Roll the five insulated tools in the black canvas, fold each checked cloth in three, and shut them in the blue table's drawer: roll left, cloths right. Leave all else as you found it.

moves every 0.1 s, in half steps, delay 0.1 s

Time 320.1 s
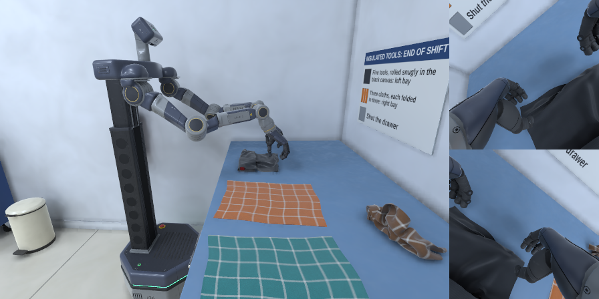C518 R559598528485598510599515495039t515520624i521574625m504574625r487575622l473576609e466555501 L565600577490599494402491516040t514481624i521426625m504426625r487425621l472423609e477558625

hold
hold
hold
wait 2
L498504498t501500500i500501500
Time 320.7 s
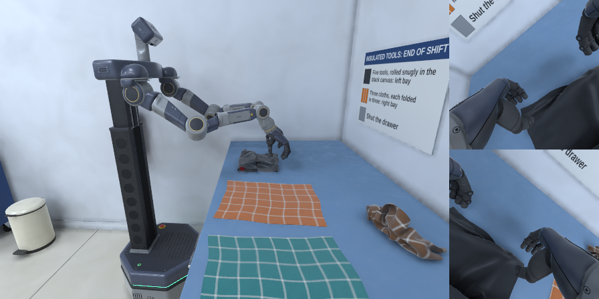C518 R560598528486599510599514494039t515520624i521574625m504574625r487575622l473576609e466555501 L566601577492599494402493516040t514481624i521426625m504426625r487425621l472423609e477559625

L498510496500498498500t501499500r500501500l500501500
L498514492500498496500t501494500i500503500m500502500
L500518490500500494500t500498500i500502500m500503500r500502500l500502500
L500524490502500494500t500495499i500503499r500502500
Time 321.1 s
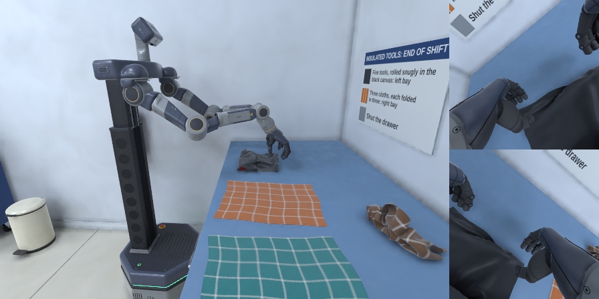C518 R560598528486599510599514494039t515520624i521574625m504574625r487575622l473576609e466555501 L566603576494600494401495515036t516478624i521428625m504427625r487426621l473424609e477560625

L498526490502498494500t499500500i500501500m500502500r500502500l500502500
L498524492500498494500t500497500i500502500r500502500
L498522494500498494500t500493499i500503500m500502499
R498498500 L498520498t500501500i500500501m500501500
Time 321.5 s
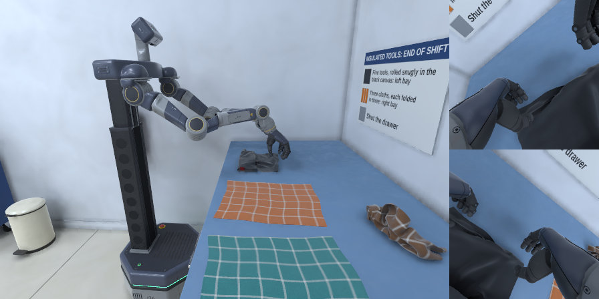C518 R560598528486599510599514494039t515520624i521574625m504574625r487575622l473576609e466555501 L567609574498600494401499514031t515475624i521430625m504429625r487429621l473426609e475562623

L498518500i500499500l500501500
L498514500
L496510500
L496506500
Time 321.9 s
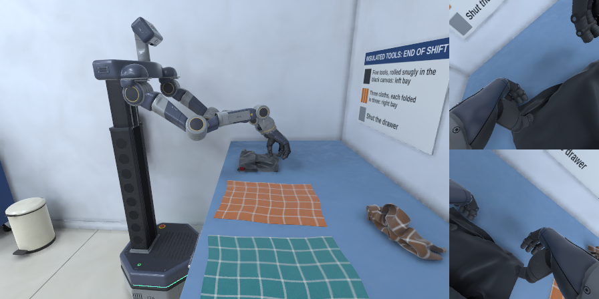C518 R560598528486599510599514494039t515520624i521574625m504574625r487575622l473576609e466555501 L567613574499600495401500514032t515476624i521430625m504430625r487429621l473427609e474563623

L498504500
hold
Lm500499500
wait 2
Lt500496500i500504500m500504500r500504500l500505500
hold
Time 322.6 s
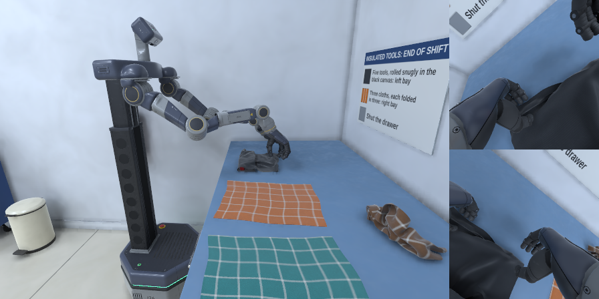C518 R560598528486599510599514494039t515520624i521574625m504574625r487575622l473576609e466555501 L567614573499600495401500514032t515477624i521430625m504430625r487429621l473427609e474563622

Li500504500m500504500r500504500l500505500
Lt500497500i500504500m500504500r500504500l500505500
Lt500497500i500504500m500504500r500504500l500505500
Lt500497500i500504500m500504500r500504500l500505500
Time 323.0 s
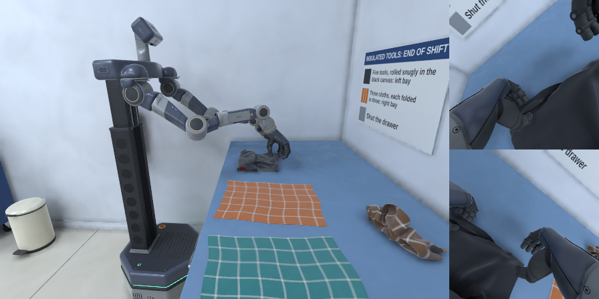C518 R560598528486599510599514494039t515520624i521574625m504574625r487575622l473576609e466555501 L567614573499600495401500514023t515473624i521435625m504435625r487434621l473433609e474563622

Lt500497500i500504500m500504500r500504500l500505500
Lt500497500i500504500m500504500r500504500l500504500
Lt500496500i500504500m500504500r500505500l500504500
Lt500496500i500504500m500504500r500505500l500504500
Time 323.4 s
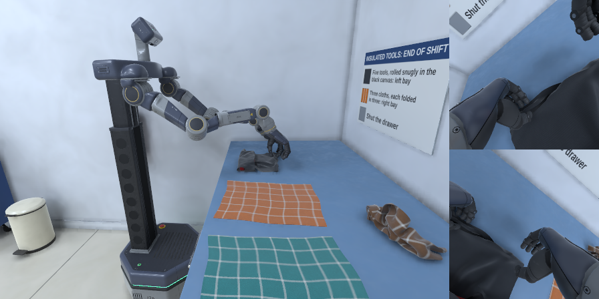C518 R560598528486599510599514494039t515520624i521574625m504574625r487575622l473576609e466555501 L567614573499600495401500514014t515469624i521440625m504440625r487439621l473440609e474563622

Lt500496500i500505500m500504500r500505500l500505500
Lt500496500i500505500m500504500r500505500l500505500
Lt500496500i500505500m500504500r500505500l500505500
Lt500495500i500506500m500505500r500505500l500505500
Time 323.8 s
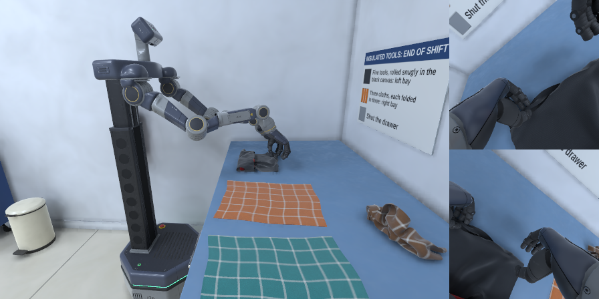C518 R560598528486599510599514494039t515520624i521574625m504574625r487575622l473576609e466555501 L567614573499600495401500514006t515466624i521445626m504445625r487446622l473446609e474563622

Lt500493500i500506499m500505500r500505500l500504500
Lt500493500i500506499m500505500r500504500
Lt500492500m500505500
Lt500493498i499504499m500502499
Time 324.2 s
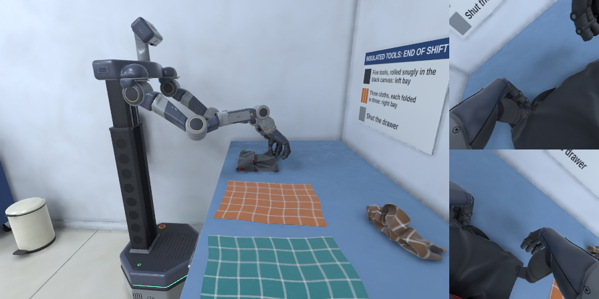C518 R560598528487599510599514494039t515520624i521574625m504574625r487575622l473576609e466555501 L567614573499600495401500514000t515463626i522449626m504450626r487452622l473451609e474563622

Lt501486496i499507498m501504498
Lt502481493i498510496m501505497
Lt502479493i498511496m501506497
hold
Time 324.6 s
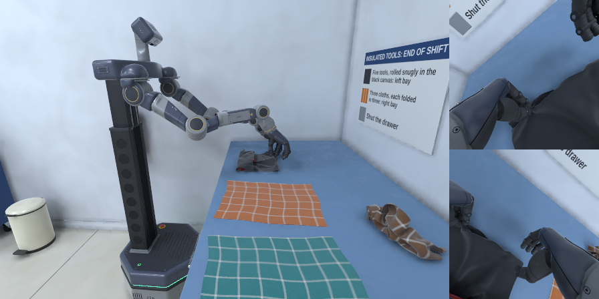C518 R560598528487599510599514494039t515520624i521574625m504574625r487575622l473576609e466555501 L567614573499600495401500514000t514462626i522451625m504451626r487453622l473451609e474563622

hold
hold
hold
hold
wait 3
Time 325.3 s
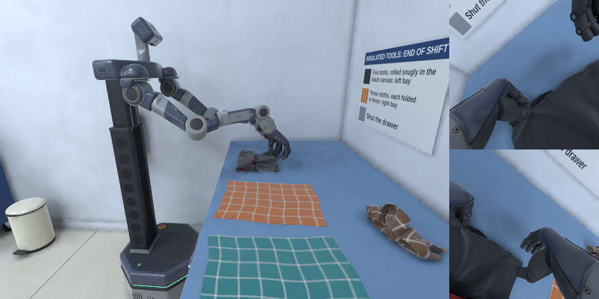C518 R560598528487599510599514494039t515520624i521574625m504574625r487575622l473576609e466555501 L567614573499600495401500514000t514461626i521450626m504451626r487453622l473451609e474563622

hold
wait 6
L498498502
L498496502
L500490500
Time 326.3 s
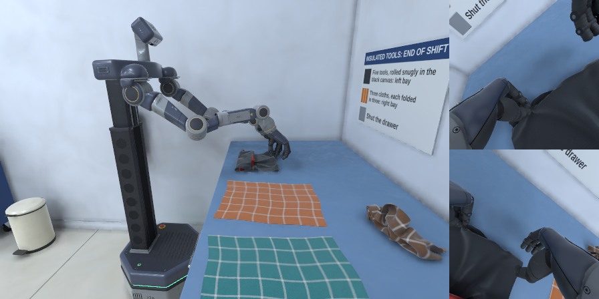C518 R560598528487599510599514494039t515520624i521574625m504574625r487575622l473576609e466555501 L567614573499600495401500514000t514461626i521450626m504451626r487453622l473451609e474563622

L502486500
L502482500
L502480502
L504478502500500494500
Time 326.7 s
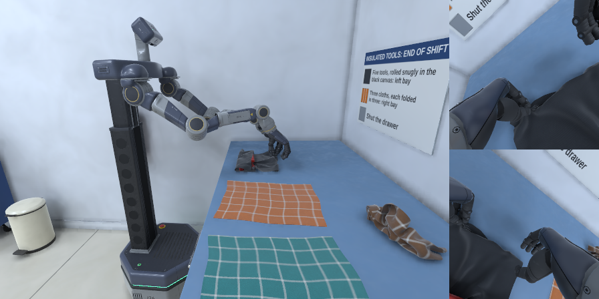C518 R560598528486599510599514494039t515520624i521574625m504574625r487575622l473576609e466555501 L568611574499600495401500514000t514461626i521450626m504451626r487453622l473451609e475562622

L504480500500500490500
L504482500500500488500
L504482502498500488500
L504484502498500490500
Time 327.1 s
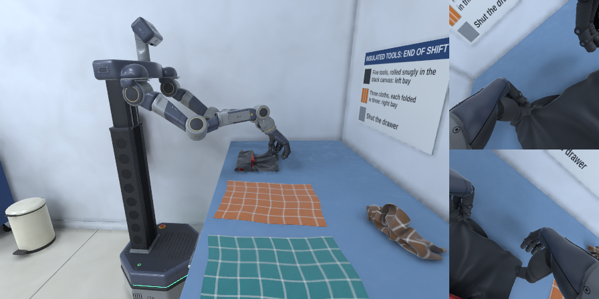C518 R560598528486599510599514494039t515520624i521574625m504574625r487575622l473576609e466555501 L569607574505600495401506514000t514461626i521450626m504451626r487453622l473451609e474563624

L502486500498500490500
L502488502500500492500
L500492502500500496500
L500496500500500498500
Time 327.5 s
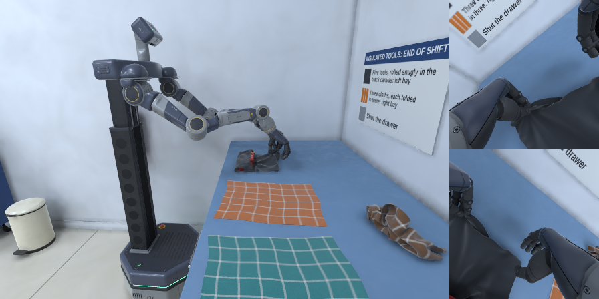C518 R560598528486599510599514494039t515520624i521574625m504574625r487575622l473576609e466555501 L571604574512599493402513514000t514461626i521450626m504451626r487453622l473451609e473565625

hold
L498498500
Le506492504
hold
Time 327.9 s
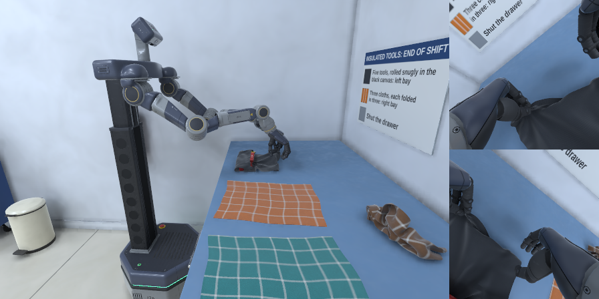C518 R560598528486599510599514494039t515520624i521574625m504574625r487575622l473576609e466555501 L571604574513599493402514514000t514461626i521450626m504451626r487453622l473451609e473565625

hold
hold
hold
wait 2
R496504504500500498500 L496498502498500500500
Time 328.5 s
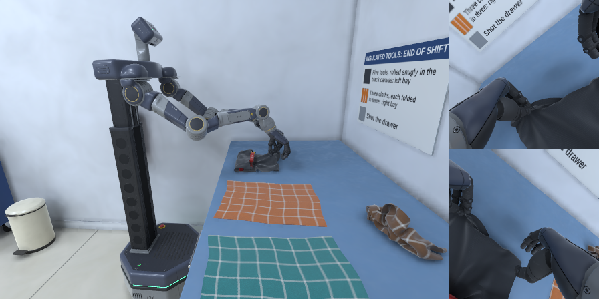C518 R560598528486599510599514494039t515520624i521574625m504574625r487575622l473576609e466555501 L571604574513599493402514514000t514461626i521450626m504451626r487453622l473451609e473564626

R496508510500500496500t500501500r500499500l500499500 L496500502494502502500
R496516514500500494500i500499500m500499500 L496502502490502504500
R496520520498500490500i499500500m500501500r500498500l500498500 L496502504488500506500
R494526522498502488500t501505500i500498500m500499500 L496502504484502508500
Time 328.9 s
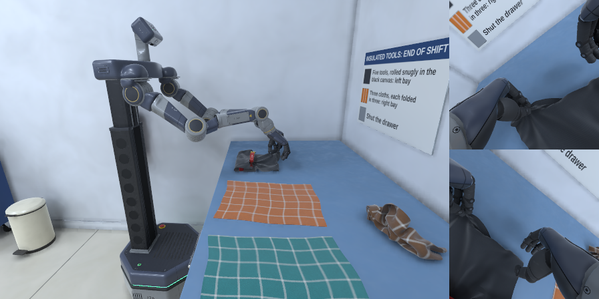C518 R560600530489599510599511494038t515521624i521574625m504574625r487574622l473576609e465557501 L571604574511599489402513514000t514461626i521450626m504451626r487453622l473451609e473564627

R494528520496502488500t500502500i500498500m500497500r500498500 L496504504482502508500
R494530514496502488500t500505500i500497500m500498500 L496506504484502508500
R496528510498500490500t500499500i500499500m500498500l500499500 L496506502486502508500
R498526506500500494500 L496504502490500506500
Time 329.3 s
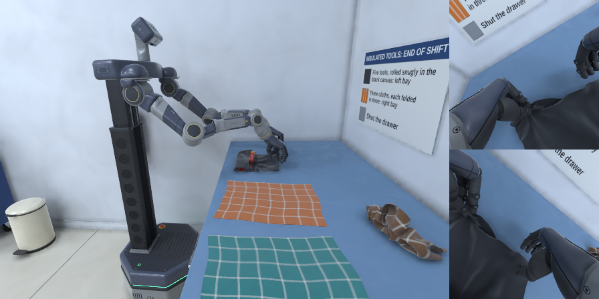C518 R560607534498600507600502493033t515524624i521571625m504572625r487572622l473574609e461563502 L570606574505597477401508514000t514461626i521450626m504451626r487453622l473451609e473565628

R498522504 L496506502496500504500
R496520502 L496506500498500504500
R496516500 L496504500
R498508500 L496504500500500502500
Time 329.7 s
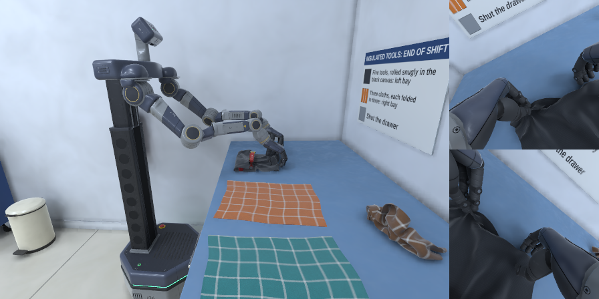C518 R560612535501600507600500493033t515523624i521571625m504571625r487572622l473574609e460565503 L570607574501596473401505514000t514461626i521450626m504451626r487453622l473451609e473565628

R498504500
hold
R498500500
hold
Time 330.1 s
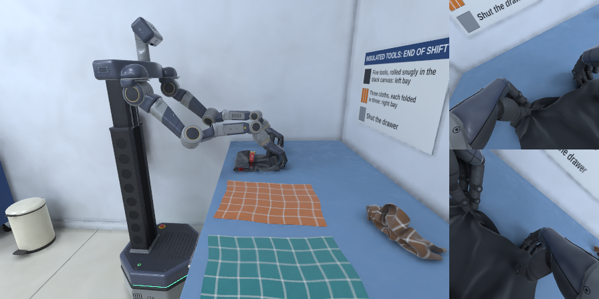C518 R560614535501600507600500493034t515523624i521571625m504571625r487572622l473574609e459565504 L569608574500596473401504514000t514461626i521450626m504451626r487453622l473451609e473564627

hold
Rt500504500i500496500m500496500r500495500l500496500
hold
Rt500504500i500495500m500495500r500494500l500496500
Rt500504500i500495500m500496500r500494500l499495500
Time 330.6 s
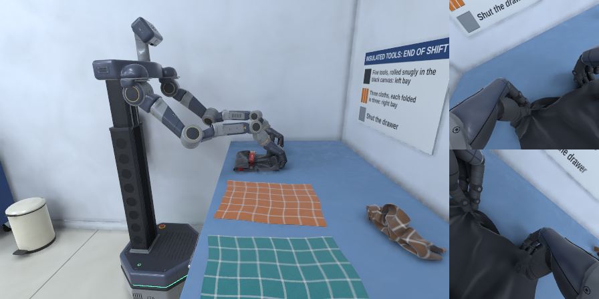C518 R560614535501600507600500493027t515526624i521568625m504567625r487567622l473570609e459565504 L569608574500596473401504514000t514461626i521450626m504451626r487453622l473451609e473564627

Rt500504500i500495500m500496500r500494500l499495500
Rt500504500i500495500m500496500r500494500l500495500
Rt500504500i500495500m500496500r500494500l500494500
Rt500504500i500495500m500496500r500494500l500494500
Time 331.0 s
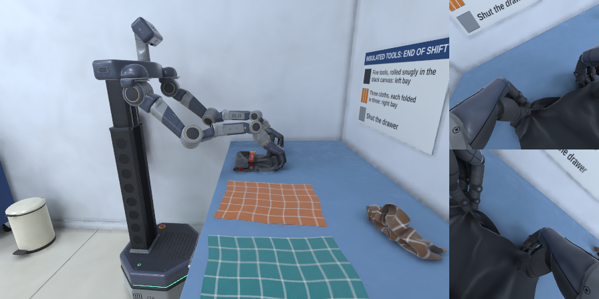C518 R560614535501600507600500493016t515531624i521561625m504562625r487559622l472564609e459565504 L569608574500596473401504514000t514461626i521450626m504451626r487453622l473451609e473564627

Rt500504500i500495500m500495500r500494500l500494500
Rt500504500i500495500m500495500r500494500l500494500
Rt500504500i500495500m500495500r500494499l500494500
Rt500505500i500494500m500495500r500494499l500494500
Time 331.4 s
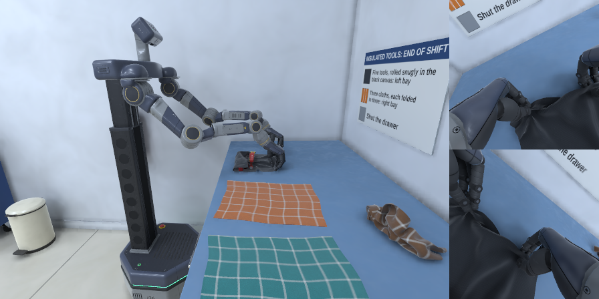C518 R560614535501600507600500493005t515535624i521555626m504556625r487552622l472556610e459565504 L569608574500596473401504514000t514461626i521450626m504451626r487453622l473451609e473564627

Rt500505500i500494499m500495500l500494500
Rt500505500i500494498m500495500
Rt500506500m500495500
Rt500508499m500496500
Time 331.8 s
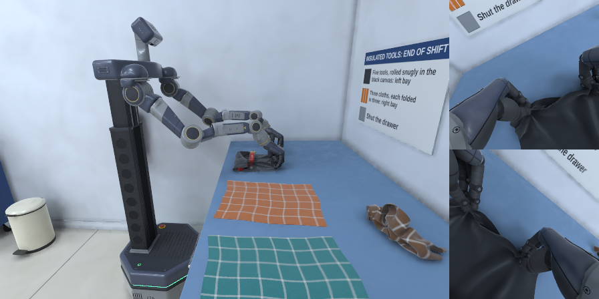C518 R560614535501600507600500493000t515538625i521551626m504550625r487547621l472549610e459565504 L569608574500596473401504514000t514461626i521450626m504451626r487453622l473451609e473564627

Rt500507498m500499499
Rt501513495i499492497m501497498
Rt501518493i499489496m501496497
hold
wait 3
